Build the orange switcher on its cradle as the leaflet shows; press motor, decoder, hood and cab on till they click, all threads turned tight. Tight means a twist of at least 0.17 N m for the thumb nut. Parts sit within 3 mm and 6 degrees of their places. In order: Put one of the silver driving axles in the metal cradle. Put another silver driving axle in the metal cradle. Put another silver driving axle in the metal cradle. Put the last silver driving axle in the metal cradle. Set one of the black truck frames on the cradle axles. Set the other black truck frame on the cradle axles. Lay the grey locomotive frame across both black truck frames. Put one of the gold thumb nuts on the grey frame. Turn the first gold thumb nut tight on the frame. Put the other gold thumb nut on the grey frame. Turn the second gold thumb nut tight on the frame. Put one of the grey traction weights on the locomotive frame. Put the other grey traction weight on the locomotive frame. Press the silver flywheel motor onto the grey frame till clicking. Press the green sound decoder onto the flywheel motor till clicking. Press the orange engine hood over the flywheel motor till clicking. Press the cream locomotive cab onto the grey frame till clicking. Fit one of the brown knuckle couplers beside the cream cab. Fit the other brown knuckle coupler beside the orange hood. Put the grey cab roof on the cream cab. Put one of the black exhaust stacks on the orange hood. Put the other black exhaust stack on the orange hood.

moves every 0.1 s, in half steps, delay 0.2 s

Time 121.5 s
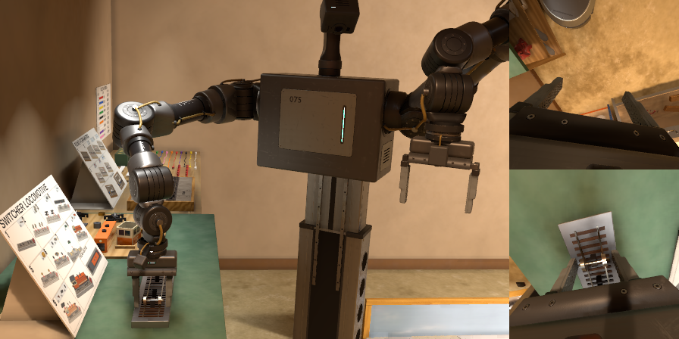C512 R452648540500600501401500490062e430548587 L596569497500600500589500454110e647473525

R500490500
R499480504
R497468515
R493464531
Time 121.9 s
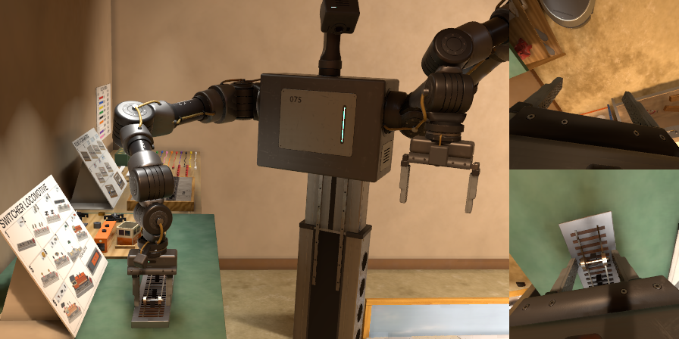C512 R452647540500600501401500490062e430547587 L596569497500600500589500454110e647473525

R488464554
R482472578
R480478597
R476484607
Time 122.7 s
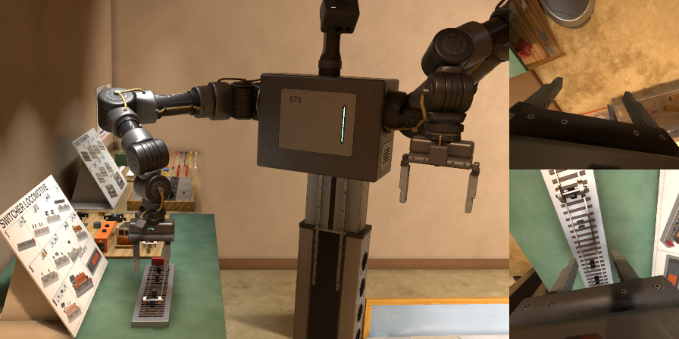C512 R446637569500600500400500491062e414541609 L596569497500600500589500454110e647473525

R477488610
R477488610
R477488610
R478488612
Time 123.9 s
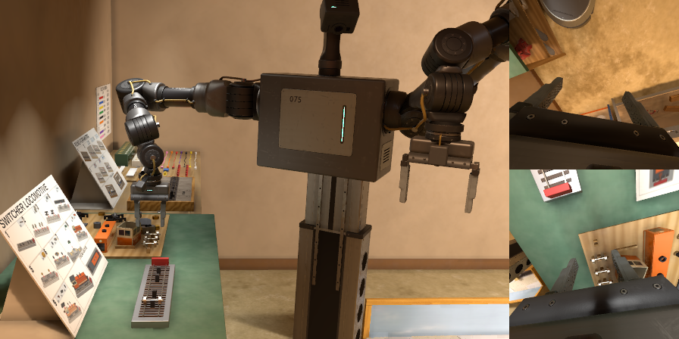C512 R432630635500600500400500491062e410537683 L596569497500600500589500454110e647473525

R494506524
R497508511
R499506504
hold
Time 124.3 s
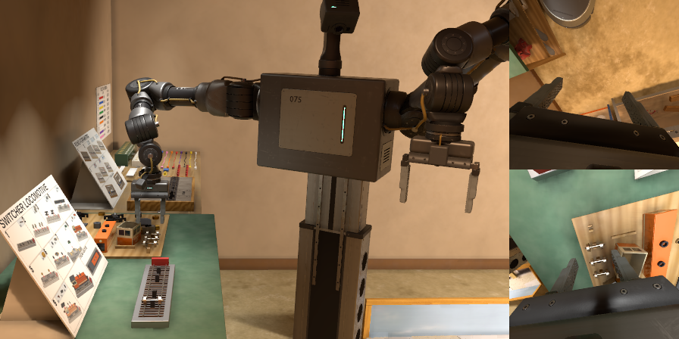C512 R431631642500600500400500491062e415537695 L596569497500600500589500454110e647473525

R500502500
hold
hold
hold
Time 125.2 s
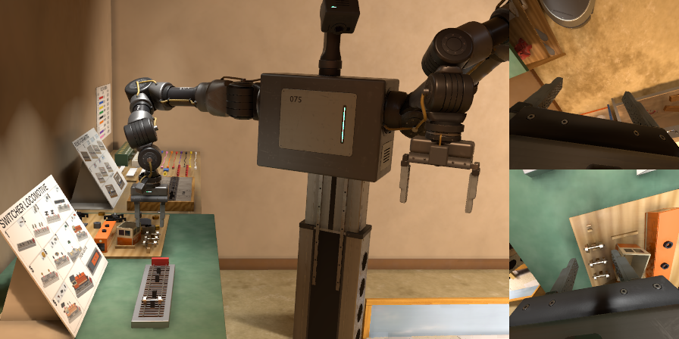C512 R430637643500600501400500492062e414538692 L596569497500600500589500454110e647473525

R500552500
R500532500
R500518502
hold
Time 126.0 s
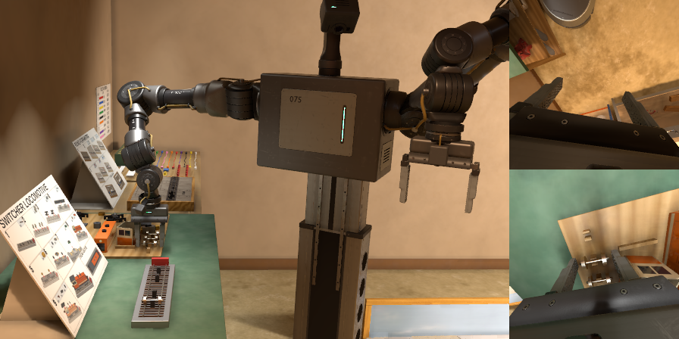C512 R430650643500600501400500492062e411540686 L596569497500600500589500454110e647473525

hold
hold
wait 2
R500490500
R501478498
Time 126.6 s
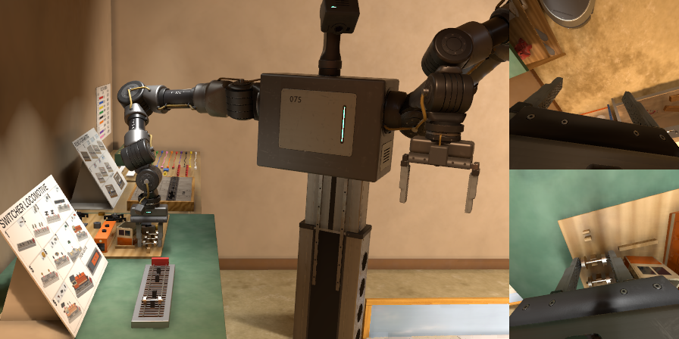C512 R430650643501600500400501492051e412540686 L596569497500600500589500454110e647473525

R502462491
R506452482
R509454459
R514464437
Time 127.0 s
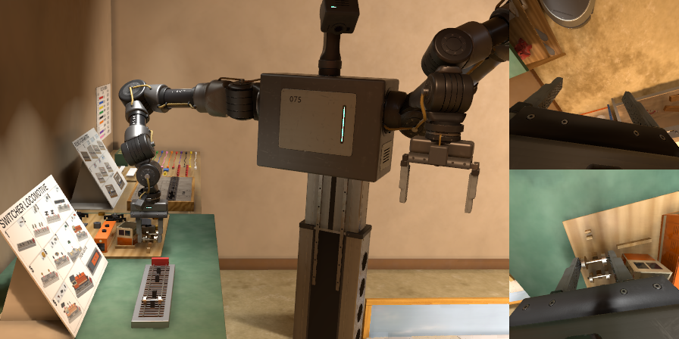C512 R431645642501600500400501492051e412539688 L596569497500600500589500454110e647473525

R520480413
R522492396
R526500387
R526502387
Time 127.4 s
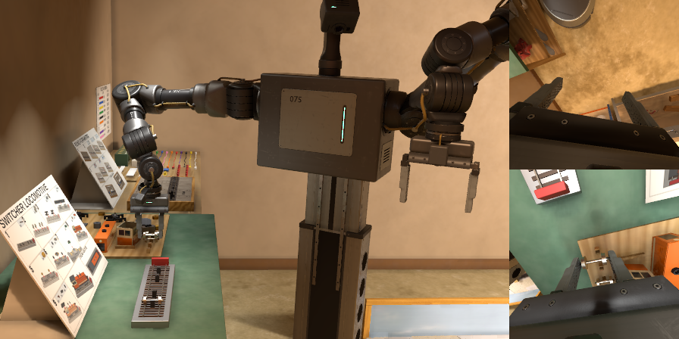C512 R434639628501600500400501492051e409539678 L596569497500600500589500454110e647473525

R526502387499498502500
R526502387
R526502387
R526502387
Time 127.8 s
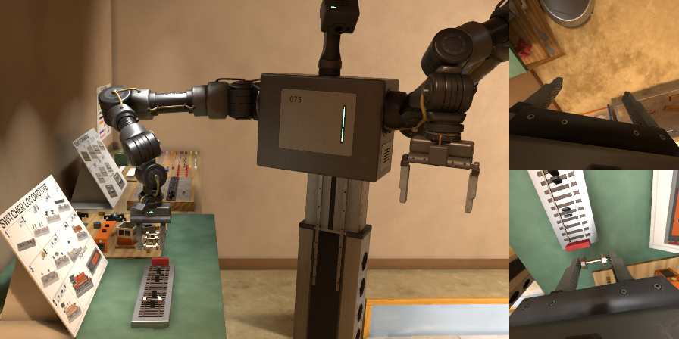C512 R439639605500600500400500491051e405542650 L596569497500600500589500454110e647473525

R526502385
R526502387e531500392
R525502389
R525502391
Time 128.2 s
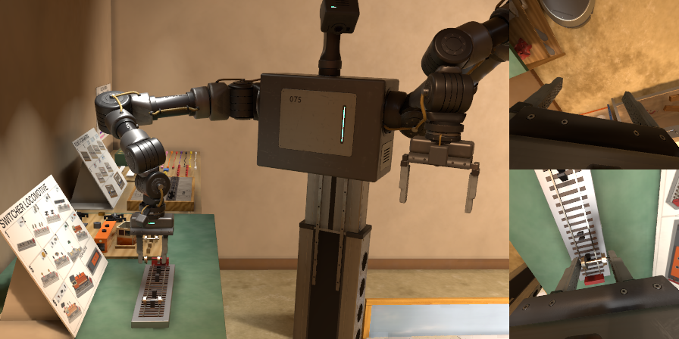C512 R444640579500600500400500491051e410544620 L596569497500600500589500454110e647473525

R522504402
R519506415
R514510437
R510510456
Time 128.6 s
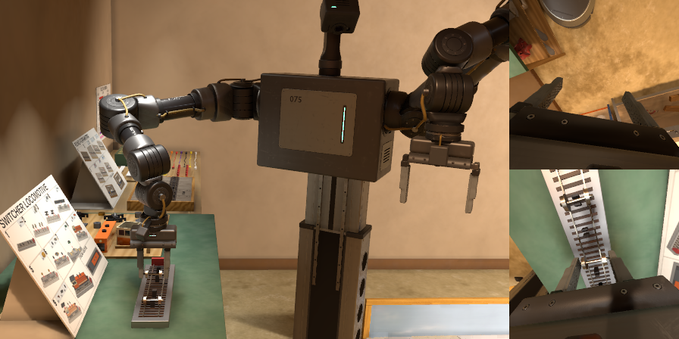C512 R449640561500600500400500491051e416545606 L596569497500600500589500454110e647473525

R506510476
R503508487
R501506496
hold
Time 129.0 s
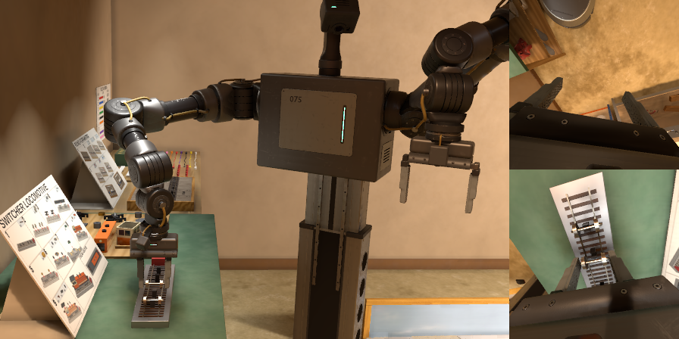C512 R450643552500600500400500491051e421546598 L596569497500600500589500454110e647473525

hold
R500500500
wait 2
R500502500
R500506500
R500510500
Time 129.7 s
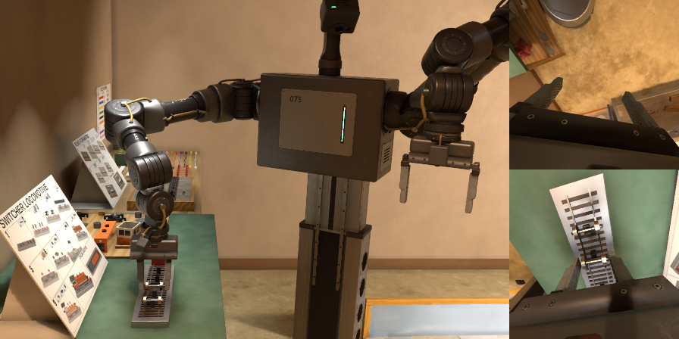C512 R450643552500600500400500491051e422547598 L596569497500600500589500454110e647473525

R500512498500498498500
R500510498
R500508500500500500500
R500506502
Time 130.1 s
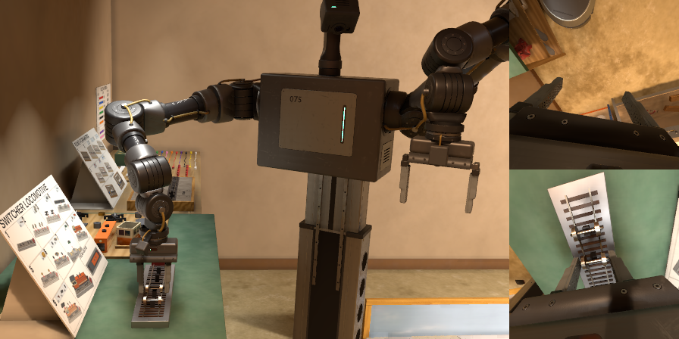C512 R450645551501600500401501490051e422548598 L596569497500600500589500454110e647473525

R500504502
R500504500
hold
R500502500
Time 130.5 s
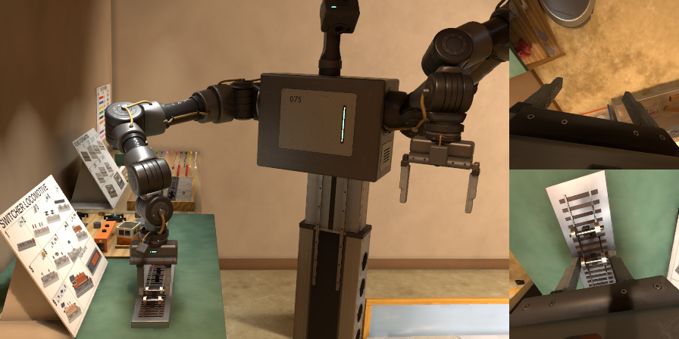C512 R450646552500600500400500490051e422549597 L596569497500600500589500454110e647473525

R500500500500500500511
hold
hold
hold
hold
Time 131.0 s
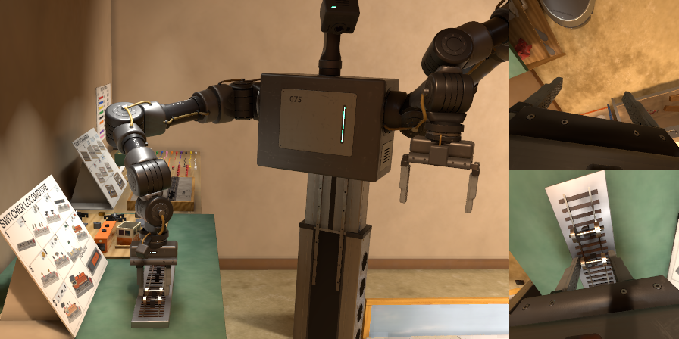C512 R450647552500600500400500490053e423549597 L596569497500600500589500454110e647473525

hold
R500492502
R499482504500500500506
R495468514
R493460529
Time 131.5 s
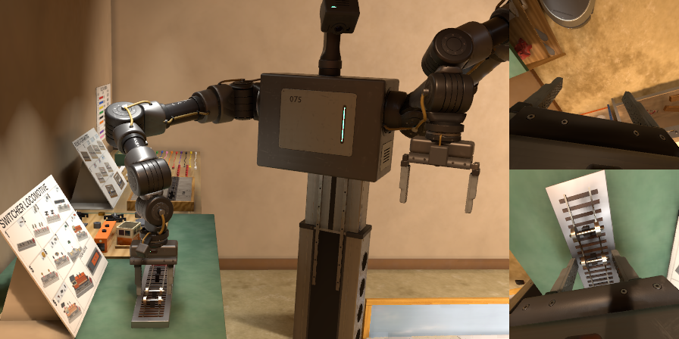C512 R450645552500600500400500490062e422548598 L596569497500600500589500454110e647473525

R486460553
R479470575
R472480595e456478581
R470486606
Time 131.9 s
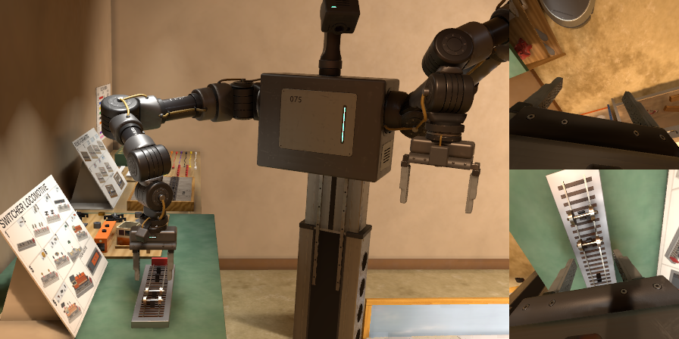C512 R448639559500600500400500490068e418545603 L596569497500600500589500454110e647473525

R471490610
R473492609
R473492609
R473492611
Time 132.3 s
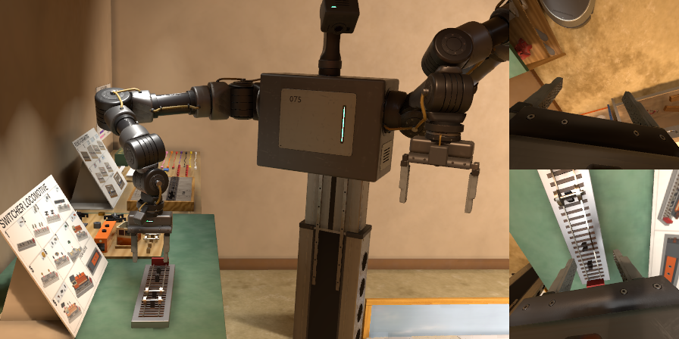C512 R442636583500600500400500490068e408541626 L596569497500600500589500454110e647473525

R473490611
R474490613
R476490613
R478492612
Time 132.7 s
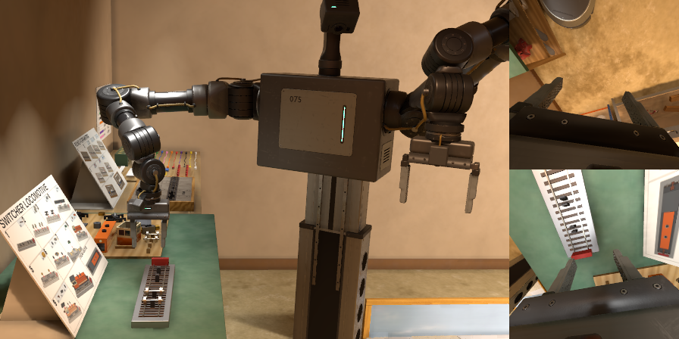C512 R437634603500600500400500490068e405540644 L596569497500600500589500454110e647473525

R480492612
R480492612
R482490613
R484490613
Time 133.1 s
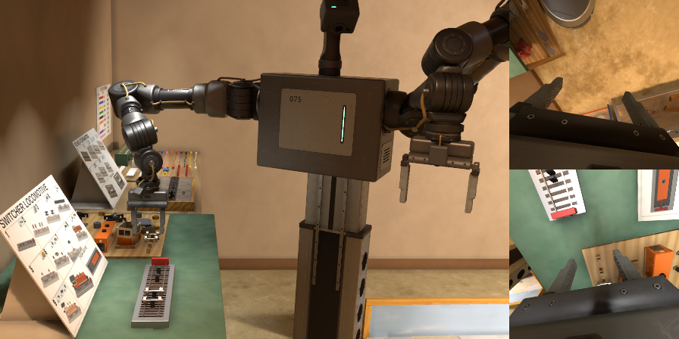C512 R432632628500600500400500490068e409538678 L596569497500600500589500454110e647473525

R488490612e569490631
R491492607e575494624
R493496596
R492500584
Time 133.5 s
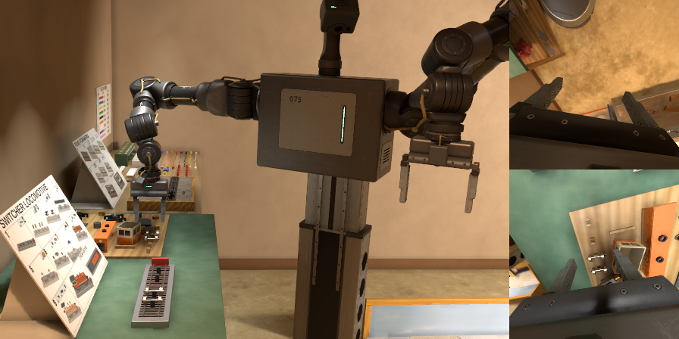C512 R430630648500600500400500490068e418536699 L596569497500600500589500454110e647473525

R495504563
R496506544
R498506525
R499506513
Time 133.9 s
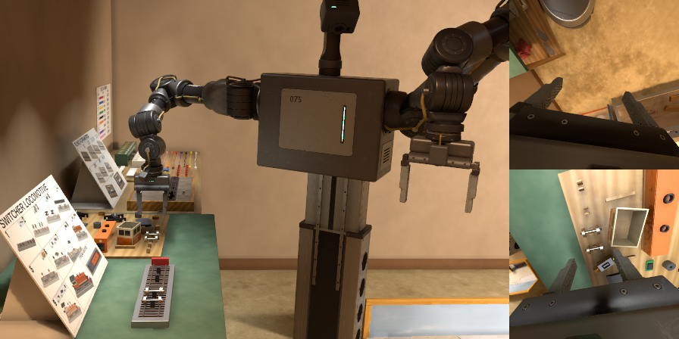C512 R429630664500600500400500490068e432534717 L596569497500600500589500454110e647473525

R499506504
hold
R500502500
hold
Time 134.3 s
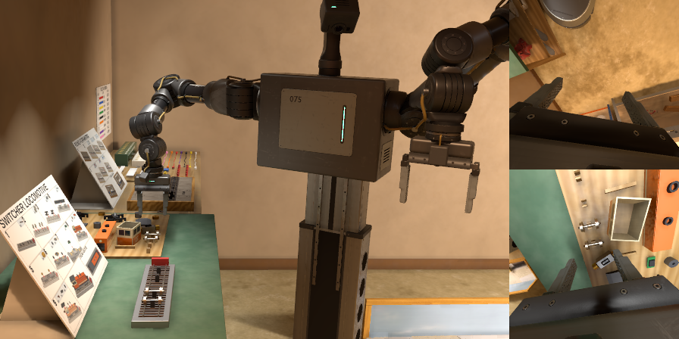C512 R428632666500600500400500490068e434534720 L596569497500600500589500454110e647473525

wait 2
R500516500500502500500
R500536500e491512490
R500558500e485520481
R500568498e478520478
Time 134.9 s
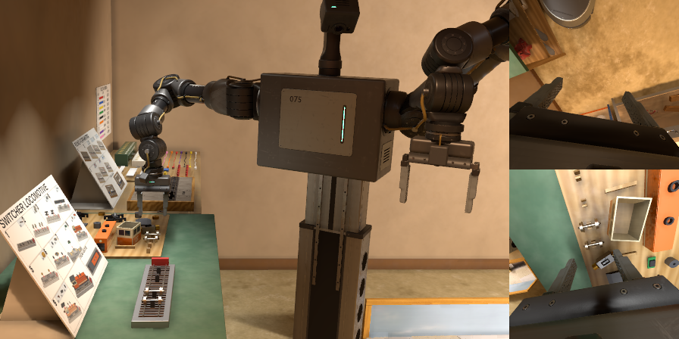C512 R428633666500600500400500491068e434534719 L596569497500600500589500454110e647473525

R500564500e473508472
R500550500e472498468
R502532501e476492471
R500518500
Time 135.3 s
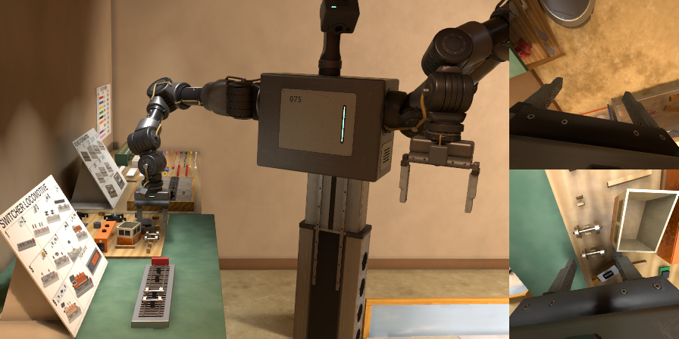C512 R428647666500600500400500491068e428537713 L596569497500600500589500454110e647473525

hold
R500502500
hold
R500500500500500500472
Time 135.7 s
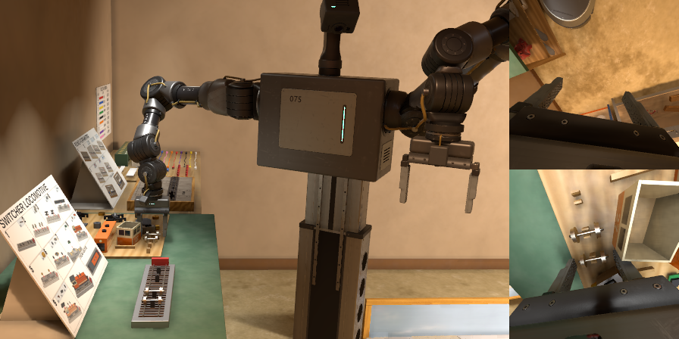C512 R428650666500600500400500491068e426537710 L596569497500600500589500454110e647473525

hold
hold
hold
hold
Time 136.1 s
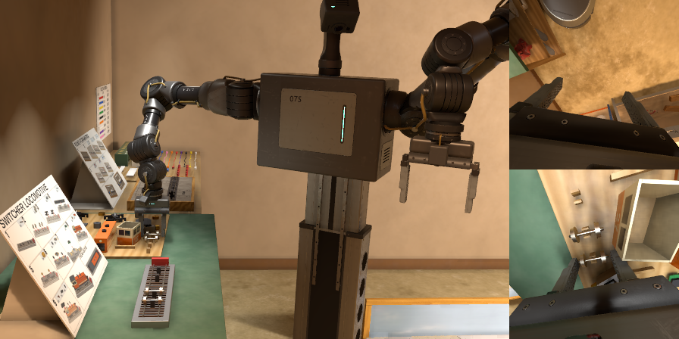C512 R428650666500600500400500491052e426537710 L596569497500600500589500454110e647473525

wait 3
R502490500
R502478500e504488509
R500456502e514478515
R502436500
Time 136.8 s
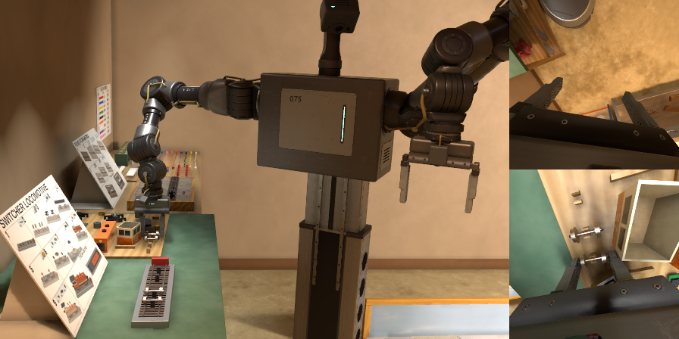C512 R428650666500600500400500491051e426536711 L596569497500600500589500454110e647473525

R503424489
R505426476
R510446454
R514470431
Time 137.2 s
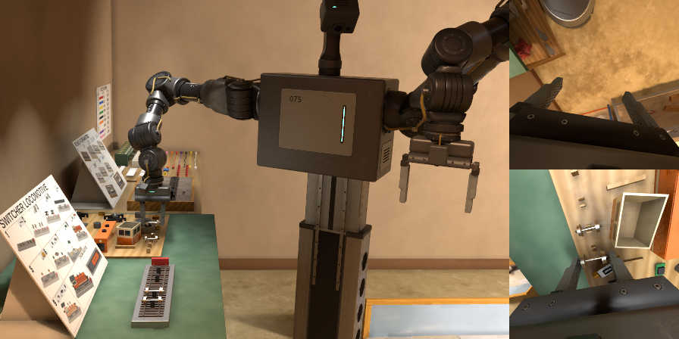C512 R429638666500600500400500491051e430532715 L596569497500600500589500454110e647473525

R519494409
R522506394
R525512389
R526514387
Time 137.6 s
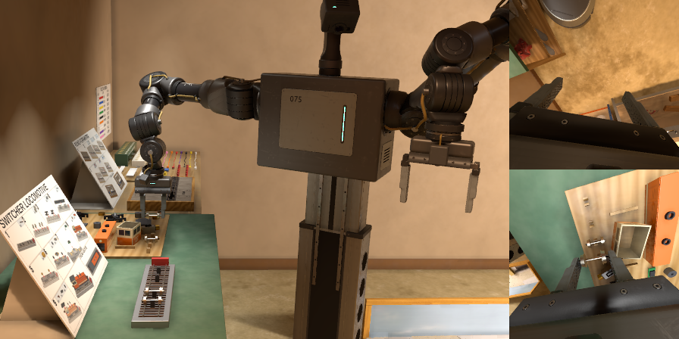C512 R431631653500600500400500491051e422533706 L596569497500600500589500454110e647473525

R527514389
R527512389e460522353
R525512389
R522512388
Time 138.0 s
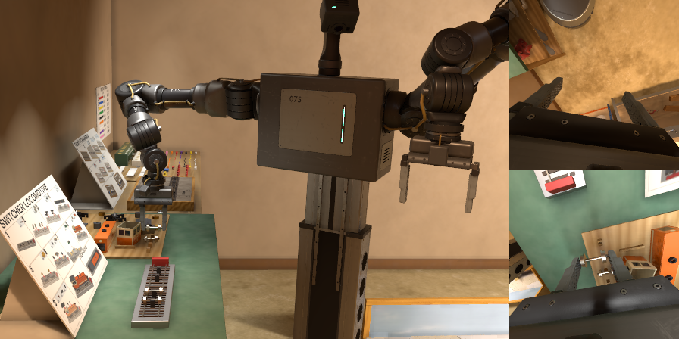C512 R436634631500600500400500491051e409540678 L596569497500600500589500454110e647473525

R527514389500498500500
R527514391
R525514391
R524512393
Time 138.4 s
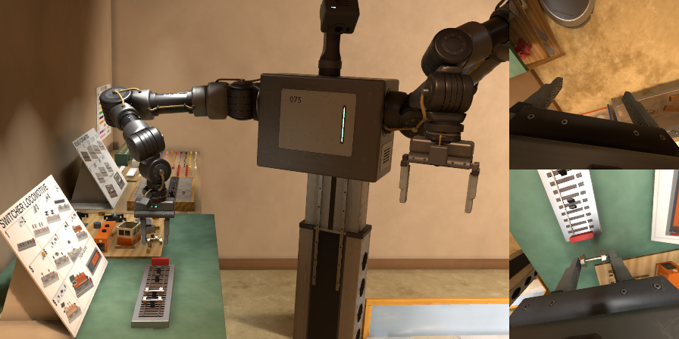C512 R441636608500600501400500491051e405543650 L596569497500600500589500454110e647473525

R522514402
R517516418
R514516439e519506442
R510514458
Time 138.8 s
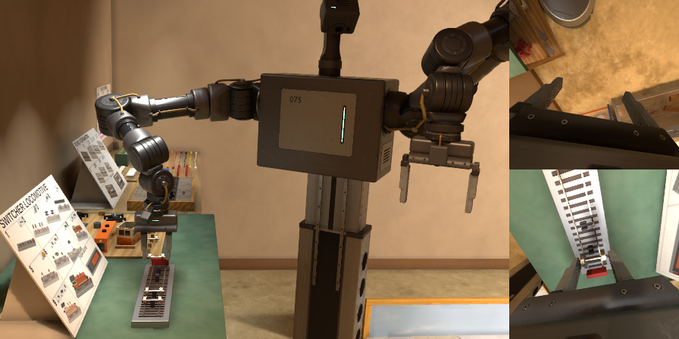C512 R446639587500600501400500490051e408547627 L596569497500600500589500454110e647473525

R506512476
R502510489
R499506496
hold
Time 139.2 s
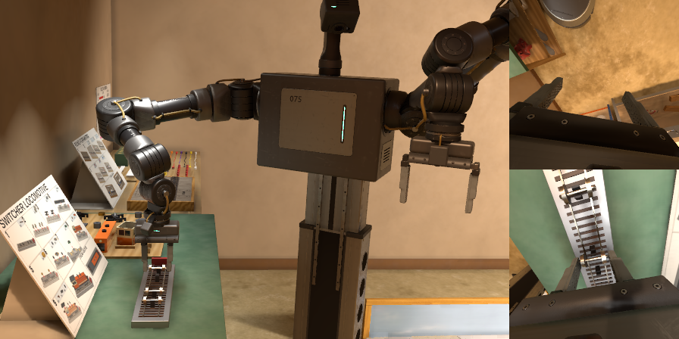C512 R448642577500600501400500490051e412548618 L596569497500600500589500454110e647473525

hold
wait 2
R502504500
R502506500
R500510500
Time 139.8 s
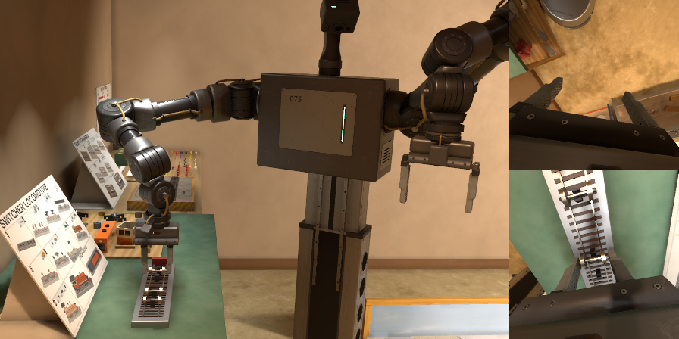C512 R448643576500600500400500490051e412549617 L596569497500600500589500454110e647473525

R500510498
R500510500500498500500
R500508500
R500506500
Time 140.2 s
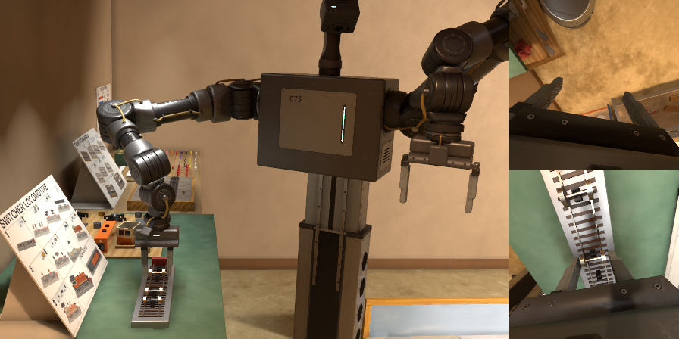C512 R448645576500600500400500490051e412550617 L596569497500600500589500454110e647473525

R500504500
R500504500
hold
R502502500
